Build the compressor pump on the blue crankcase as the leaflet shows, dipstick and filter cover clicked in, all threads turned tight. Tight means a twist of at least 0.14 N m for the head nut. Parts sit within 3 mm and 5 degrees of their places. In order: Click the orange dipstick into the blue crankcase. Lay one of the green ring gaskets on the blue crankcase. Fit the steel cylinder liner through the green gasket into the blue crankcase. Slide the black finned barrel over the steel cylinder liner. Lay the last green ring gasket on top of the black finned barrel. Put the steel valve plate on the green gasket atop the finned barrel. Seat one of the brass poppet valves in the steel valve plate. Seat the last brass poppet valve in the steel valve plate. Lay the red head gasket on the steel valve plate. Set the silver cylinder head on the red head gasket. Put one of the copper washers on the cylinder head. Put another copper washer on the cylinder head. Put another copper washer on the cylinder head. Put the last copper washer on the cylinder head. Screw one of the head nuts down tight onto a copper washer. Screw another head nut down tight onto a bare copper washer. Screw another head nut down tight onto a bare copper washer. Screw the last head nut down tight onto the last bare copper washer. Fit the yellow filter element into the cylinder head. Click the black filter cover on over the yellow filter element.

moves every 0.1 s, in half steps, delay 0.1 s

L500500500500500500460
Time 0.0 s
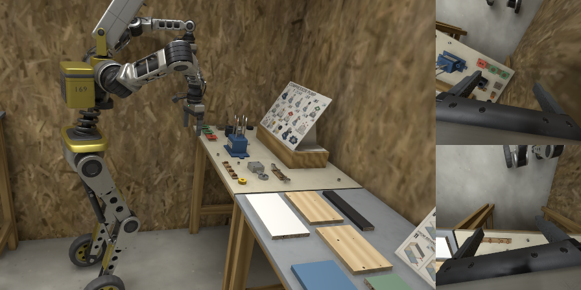C522 R487623586500600500448500585110e474536523 L467572703500600500448500585110e396525696

L494518491503500506460
L486546478511498516460e511516506
L478574465517498525470e524528508
L472598456520500533500
L467610451520502535500
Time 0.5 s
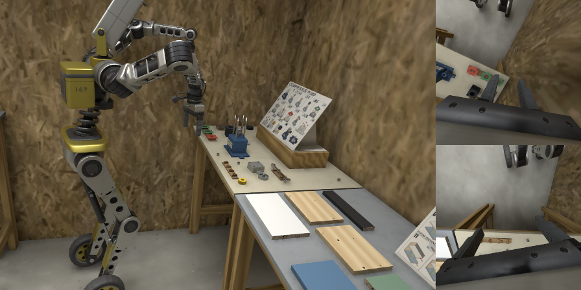C522 R487623586500600500448500585110e474536523 L463585697486599509448485584040e398528697

L465614453518502535500
L464614460514502534500
L465616464511502530500
L464618470509504527500
L463618474506504525500
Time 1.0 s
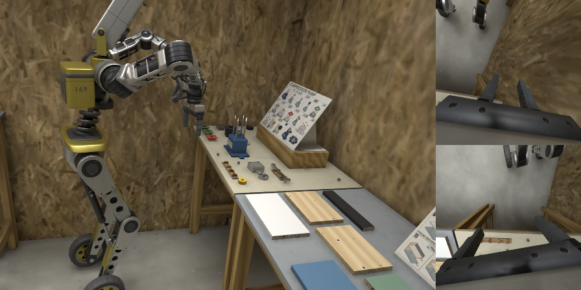C522 R487623586500600500448500585110e474536523 L454617686456586524460457581040e412540692

L464620480502502524500e535594500
L465622488498502521500e527606505
L464622494495502515500e514606510
Re500498498 L464622500492500512500e502602510
L463624509489496508500e488606514
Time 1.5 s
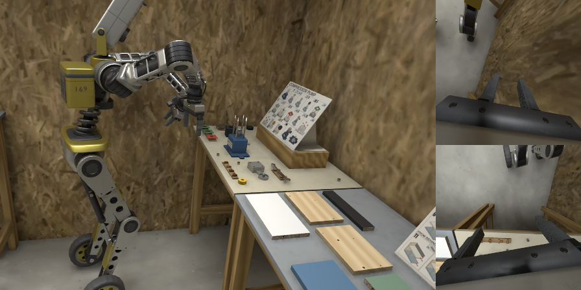C522 R487623586500600500448500585110e474536523 L443651682440576525471450582040e421566691

L464622516485494507500e478606514
L464620525480492503500e468600514
L463620531479490498500
L461618533479490496500
L460614536477490494500
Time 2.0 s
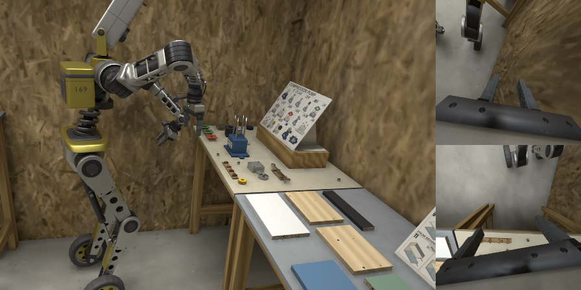C522 R487623586500600500448500585110e474536523 L433685688436576508466463587040e415594694

L449612533476492492500
L440610527480496491500
L432606518483502493500
L422600510484508493500
L415594503486512492500
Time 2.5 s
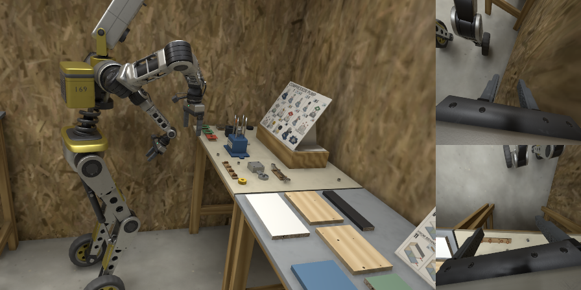C522 R487623586500600500448500585110e474536523 L416715695440579489462483591040e404616689

L409588500491516494500
L403582493493522493500e454534494
L398576486493526493500
L393570480495528495500
L392566476497530492500
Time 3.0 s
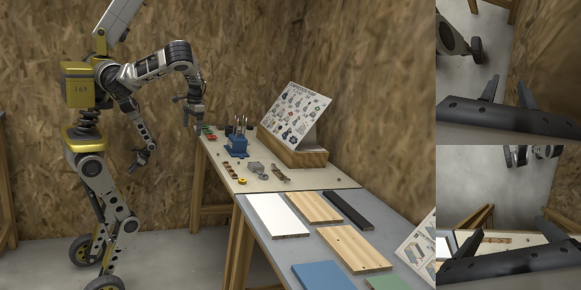C522 R487623586500600500448500585110e474536523 L389738693443582493480494598040e391628686

L392560472497532492500e438524505
L389554471497534492500e434526495
L391550469499536492500e437524487
L390546465499536492500e437526477
L391544460499538492500e436526469
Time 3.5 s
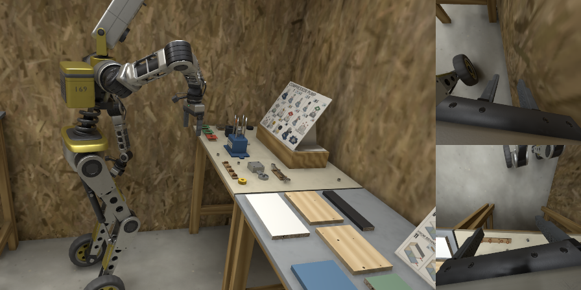C522 R487623586500600500448500585110e474536523 L358754685449586509512497599040e374636685

L394540462500538490500e436526459
L409532467501532492500e441522454
L434522473499524494500e456516457
L463512484499516496500
L487504494
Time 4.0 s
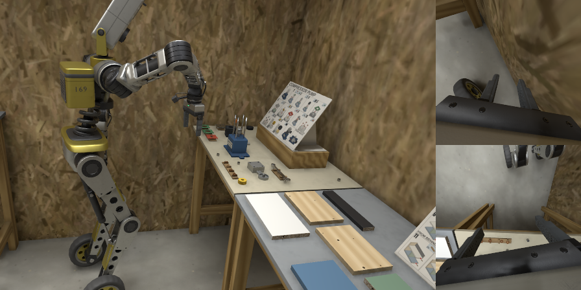C522 R487623586500600500448500585110e474536523 L334763676460589521540496592040e358642674

hold
hold
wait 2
B500500495
B500500482
B500500465
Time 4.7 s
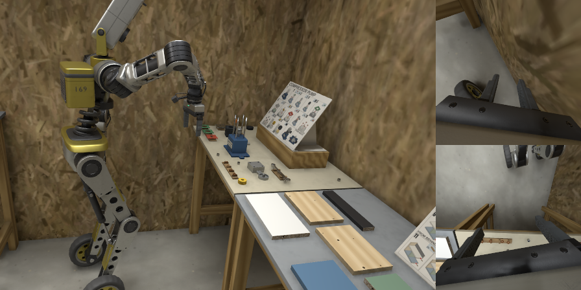C522 R486623585500600500449500586110e474536522 L334763677460589523542496590040e357642673

R500500498 B500500451
B500500441
R500500498 B500500436
L502500500 B500500437
B500500443
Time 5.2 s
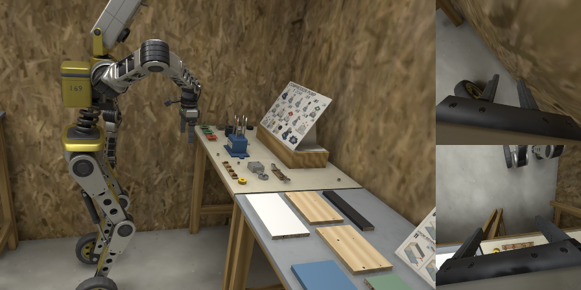C522 R482623562500600500468500595110e458536505 L352763684466589530560496580040e372642675

L500502500 B500500454
B500500469
L498500500 B500500486
R501500504 L498500498 B501500500
B503500511
